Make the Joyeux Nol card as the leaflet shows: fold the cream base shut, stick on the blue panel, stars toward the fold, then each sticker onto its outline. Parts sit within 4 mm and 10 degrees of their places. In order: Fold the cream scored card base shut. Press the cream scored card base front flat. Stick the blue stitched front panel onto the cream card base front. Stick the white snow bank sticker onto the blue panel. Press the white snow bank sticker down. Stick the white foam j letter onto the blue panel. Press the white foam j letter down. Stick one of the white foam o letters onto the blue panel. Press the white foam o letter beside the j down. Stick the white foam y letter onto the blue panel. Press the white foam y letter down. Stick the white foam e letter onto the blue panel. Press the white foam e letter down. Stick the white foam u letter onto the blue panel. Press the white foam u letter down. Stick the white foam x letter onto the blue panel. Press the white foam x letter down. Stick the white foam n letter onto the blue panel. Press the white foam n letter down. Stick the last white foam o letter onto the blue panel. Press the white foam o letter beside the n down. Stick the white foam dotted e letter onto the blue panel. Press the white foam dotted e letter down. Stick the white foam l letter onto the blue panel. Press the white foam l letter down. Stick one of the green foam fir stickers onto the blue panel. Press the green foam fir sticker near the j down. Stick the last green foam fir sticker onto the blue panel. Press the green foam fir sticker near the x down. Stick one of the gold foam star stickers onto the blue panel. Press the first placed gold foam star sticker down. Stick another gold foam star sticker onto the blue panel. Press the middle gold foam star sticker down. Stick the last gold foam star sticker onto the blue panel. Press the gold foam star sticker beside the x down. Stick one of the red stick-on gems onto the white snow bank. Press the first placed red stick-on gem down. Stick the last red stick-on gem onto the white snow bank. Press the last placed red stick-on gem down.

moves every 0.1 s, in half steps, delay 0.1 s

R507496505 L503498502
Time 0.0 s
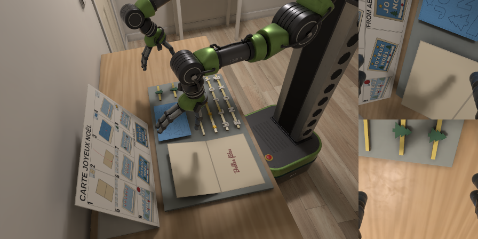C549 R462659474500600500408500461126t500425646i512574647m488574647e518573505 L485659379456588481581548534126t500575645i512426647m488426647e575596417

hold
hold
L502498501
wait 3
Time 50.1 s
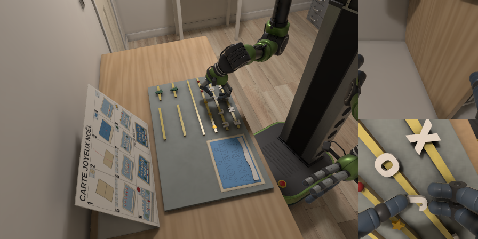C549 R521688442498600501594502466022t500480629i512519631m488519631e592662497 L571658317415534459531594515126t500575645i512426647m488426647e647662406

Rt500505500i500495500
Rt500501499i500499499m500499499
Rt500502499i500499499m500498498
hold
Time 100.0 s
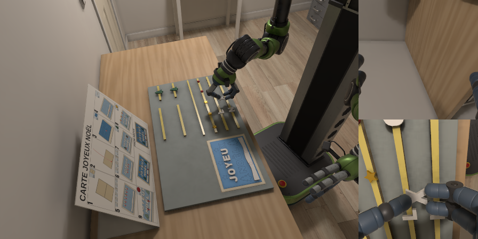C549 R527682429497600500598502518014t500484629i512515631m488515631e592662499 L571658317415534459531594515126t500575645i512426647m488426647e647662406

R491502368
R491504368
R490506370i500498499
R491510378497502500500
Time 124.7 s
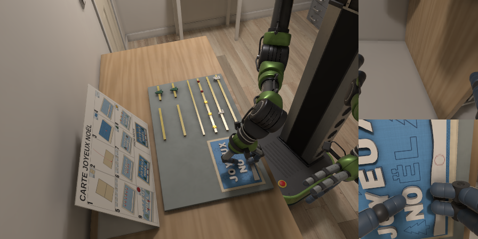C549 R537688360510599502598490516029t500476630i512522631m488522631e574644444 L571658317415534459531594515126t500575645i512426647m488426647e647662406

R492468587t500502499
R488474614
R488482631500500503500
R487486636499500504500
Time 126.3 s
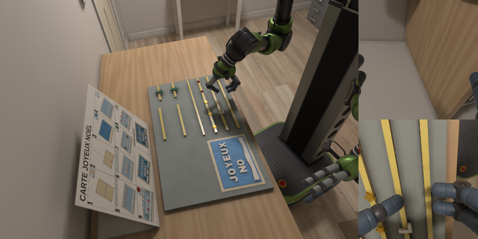C549 R528681445499600499598501518030t500476630i512523631m488523631e599661506 L571658317415534460531594515126t500575645i512426647m488426647e647662406

R488512620
R491514602
R493512576
R496512554
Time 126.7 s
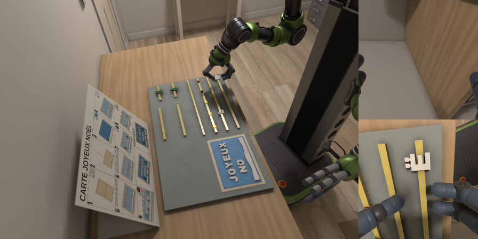C549 R526683466498600499598502518030t500476630i512523631m488523631e614658510 L571658318415534460531594515126t500575645i512426647m488426647e647662406

R498508530
hold
hold
hold
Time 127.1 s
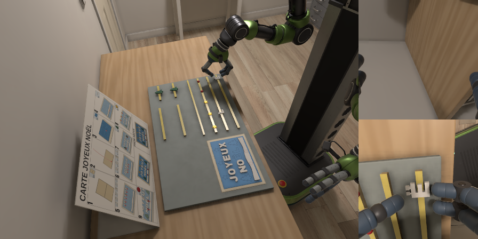C549 R525685473498600499598502518030t500476630i512523631m488523631e619657508 L571658317415534459531594515126t500575645i512426647m488426647e647662406

hold
R502508501
R502516501
R502520501
R502518501
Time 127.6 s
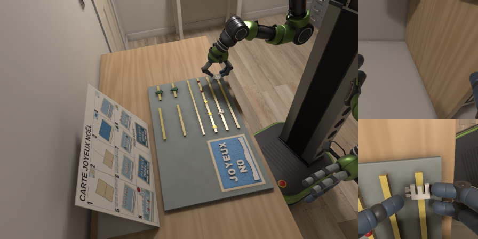C549 R525686473498600500598502518030t500476630i512523631m488523631e620657509 L571658317415534459531594515126t500575645i512426647m488426647e647662406

hold
hold
hold
hold
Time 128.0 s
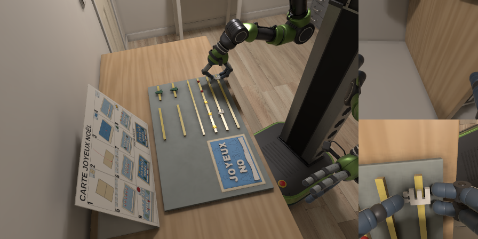C549 R526688473498600500598502518030t500476630i512523631m488523631e620656509 L571658317415534459531594515126t500575645i512426647m488426647e647662406

Rt500506500i500495500m500494500
hold
Rt500506500i500495500
Rt500502499i500498499m500498499
Rt500503498i500498498m500498498
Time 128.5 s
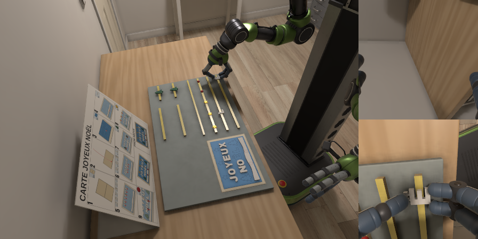C549 R526688473498600500598502518020t500481630i512519631m488518631e620656509 L571658317415534459531594515126t500575645i512426647m488426647e647662406

hold
Rt500504498i500497499m500497499
hold
R502496501
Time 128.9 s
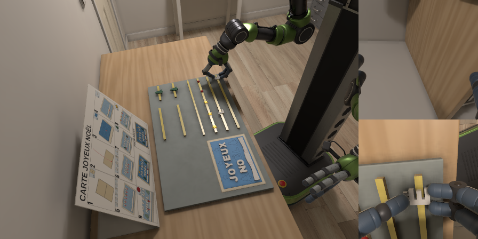C549 R526688473498600500598502518020t500481630i512519630m488518631e620656509 L571658317415534459531594515126t500575645i512426647m488426647e647662406

R502490501
R501482496
R502472487
R503470468
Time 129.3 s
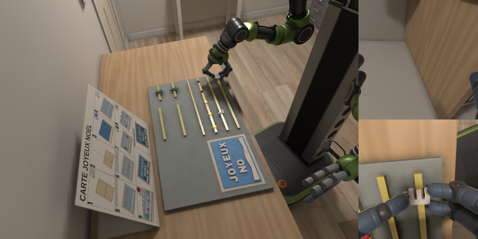C549 R526686473498600500598502518020t500481630i512518631m488518631e620656509 L571658317415534459531594515126t500575645i512426647m488426647e647662406

R506476443500502500500
R508484417
R511488395
R510490382
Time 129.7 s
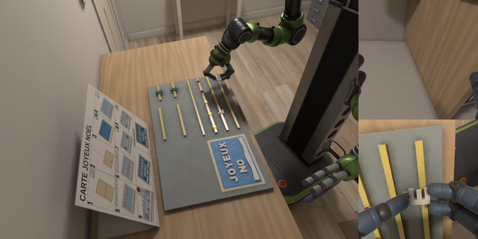C549 R526682462497600500598503517020t500481630i512518631m488518631e613658510 L571658317415534459531594515126t500575645i512426647m488426647e647662406

R512492376
R512496376
R513496374
R512498376
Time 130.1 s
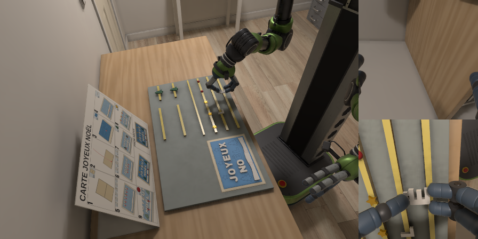C549 R528681440497600500598503517020t500481630i512518631m488518631e598661505 L571658317415534459531594515126t500575645i512426647m488426647e647662406

R512498376
R512500376
R512500376
R512502376
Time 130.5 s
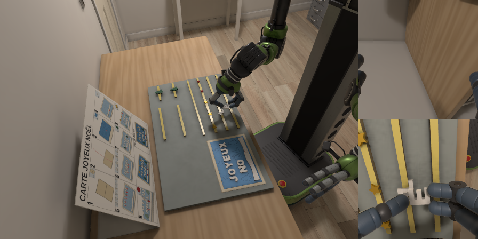C549 R530681417497600500598502517020t500481630i512518631m488518631e588662491 L571658317415534459531594515126t500575645i512426647m488426647e647662406

R512502376
R512504376
R512506376499502502500
R512508380
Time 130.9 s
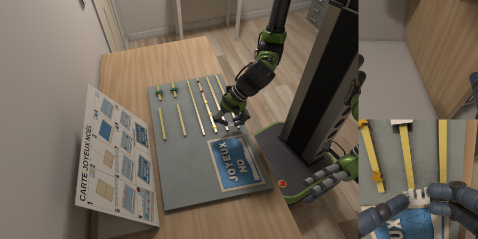C549 R531682395498600500598502517020t500481630i512518631m488518631e581659474 L571658317415534459531594515126t500575645i512426647m488426647e647662406

R511508388
R511510402
R509510418
R508510437
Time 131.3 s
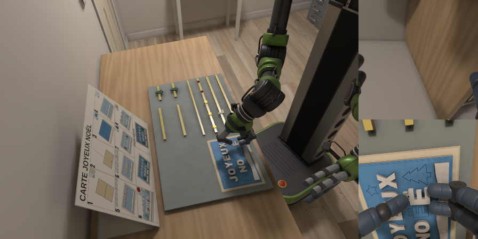C549 R533684375497600501599503516020t500481630i512518631m488518631e578653458 L571658317415534459531594515126t500575645i512426647m488426647e647662406

R504508453
R503506472
R502502487
hold
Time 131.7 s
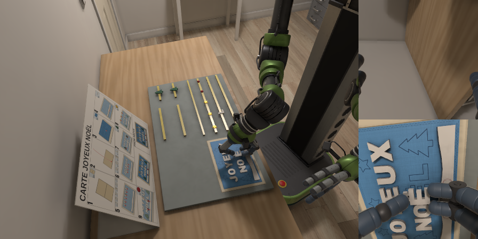C549 R533686367497600500599503516020t500481630i512518631m488518631e577649451 L571658317415534459531594515126t500575645i512426647m488426647e647662406

hold
hold
R502504504498498499500
R502510504
R502512504
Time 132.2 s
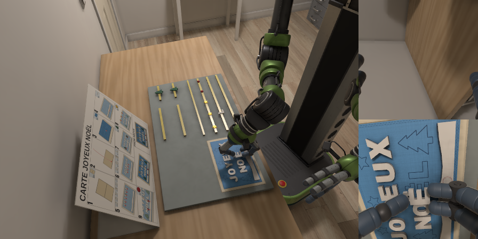C549 R534687366497600500599503517020t500481630i512518631m488518631e577649451 L571658317415534460531594515126t500575645i512426647m488426647e647662406

R500510503
R500506503
hold
hold
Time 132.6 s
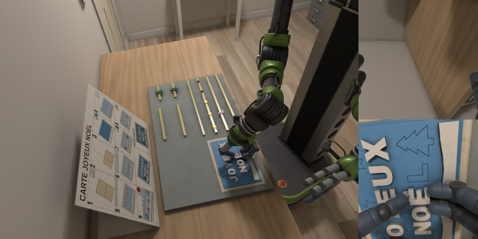C549 R534689367497600500598503517020t500481630i512518631m488518631e577649451 L571658317415534459531594515126t500575645i512426647m488426647e647662406

hold
Rt500503499i500498499m500498499
Rt500501500i500499500m500499500
Rt500499500i500501500m500501500
Rt500498500i500502500m500502500
Rt500496500i500504500m500504500
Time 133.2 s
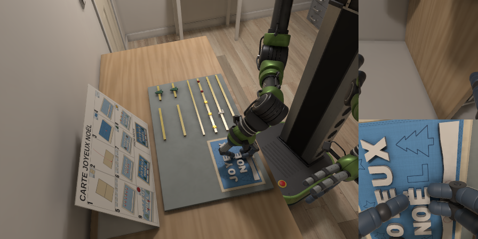C549 R534689367497600499598503517021t500481630i512519631m488519631e577649451 L571658317415534459531594515126t500575645i512426647m488426647e647662406

hold
hold
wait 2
R502494501
R504488501501500498500
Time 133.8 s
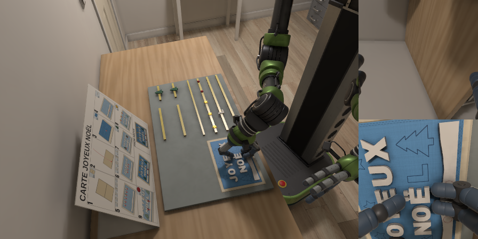C549 R534689367497600499598503517028t500477630i512522631m488522631e577649451 L571658317415534459531594515126t500575645i512426647m488426647e647662406

R520488500503500485500
R536492498506500475500
R532498500505500476500
R519504501
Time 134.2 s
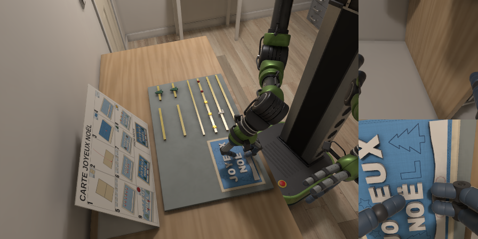C549 R537687366505600501598495517028t500477630i512522631m488522631e576648450 L571658317415534459531594515126t500575645i512426647m488426647e647662406

R506510502
R500514503
R500512503
hold
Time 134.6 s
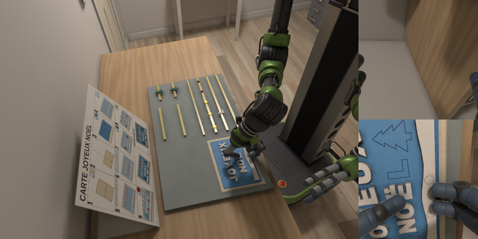C549 R539688366510599502598490517028t500478629i512522631m488522631e576648449 L571658317415534459531594515126t500575645i512426647m488426647e647662406

Rt500498501
hold
Rt500497502
R502506504t500501502i500497500m500497500
R502494504t500502500i500497498m500497498
R501482508t500508497i500493497m500492497
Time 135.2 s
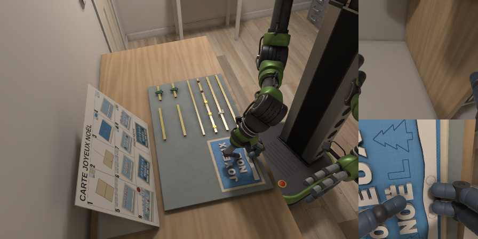C549 R539688366510600502598490517025t500479628i512521631m488521631e576648449 L571658317415534460531594515126t500575645i512426647m488426647e647662406

R495468524t500513493i500489495m500489495
R488458548499502502500t500510495i500491497m500491497
R479460581499506504500t500494504i500504502m500504502
R471470610499510509500i500507504
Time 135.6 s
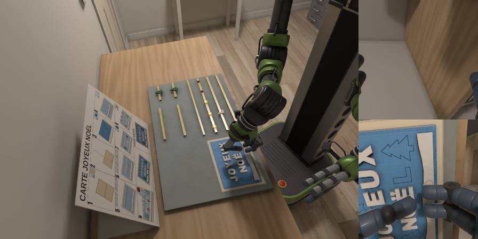C549 R538683371510600501598490517004t500490623i512512627m488511627e576649451 L571658317415534460531594515126t500575645i512426647m488426647e647662406

R467482626499514512500m500507503
R463492631500518514500
R465500632500518514500
R464506629501514513500
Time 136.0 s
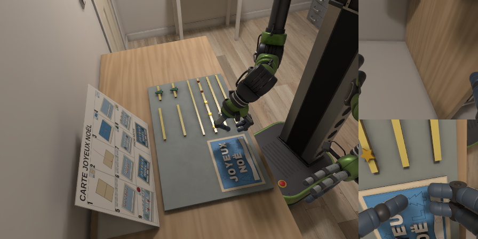C549 R532680392502600500600498508022t500480629i512519631m488519630e578656465 L571658317415534460531594515126t500575645i512426647m488426647e647662406

R468512617501508508500
R474516599501504506500
R481520575
R487518552
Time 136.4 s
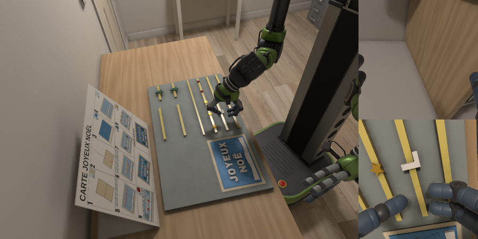C549 R526683412498600499600502503022t500480629i512519631m488519630e583660481 L571658317415534460531594515126t500575645i512426647m488426647e647662406

R494512530
hold
hold
hold
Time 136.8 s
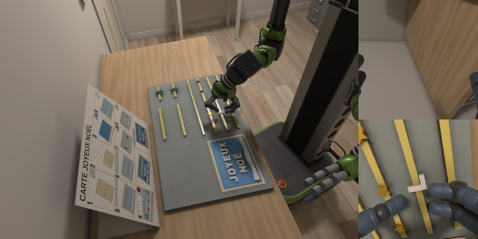C549 R525685417497600500600503503022t500480629i512519631m488519630e585661487 L571658317415534459531594515126t500575645i512426647m488426647e647662406

R500508503
R500516503500502500500
R500520503
R502518501
hold
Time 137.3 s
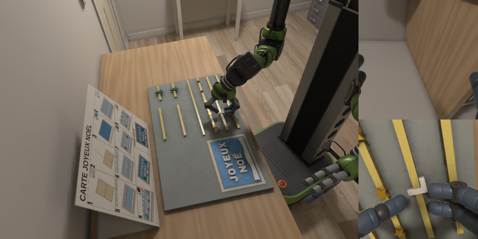C549 R525687417497600500600503502022t500480629i512519631m488519630e585661487 L571658317415534459531594515126t500575645i512426647m488426647e647662406

R502504501
hold
hold
Rt500505500i500495500m500496500
hold
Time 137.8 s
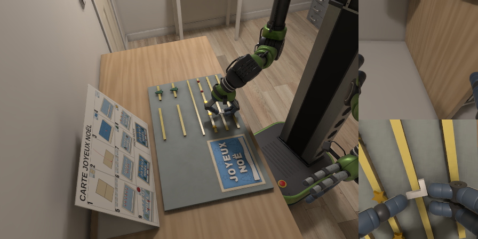C549 R525688417497600500600503502022t500480629i512519631m488519630e586661488 L571658317415534459531594515126t500575645i512426647m488426647e647662406

Ri500495500m500495500
Rt500501500i500499500m500500501
Rt500502499i500498499m500499500
hold
Rt500503499i500497499m500498499
hold
R500496503
R500490503i500496498
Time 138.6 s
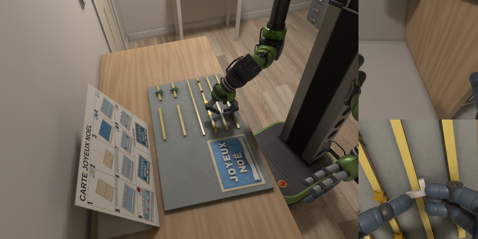C549 R525688417497600500600503502013t500485629i512516631m488514630e586661487 L571658317415534459531594515126t500575645i512426647m488426647e647662406

R501480498
R503470490
R507468473
R512472449
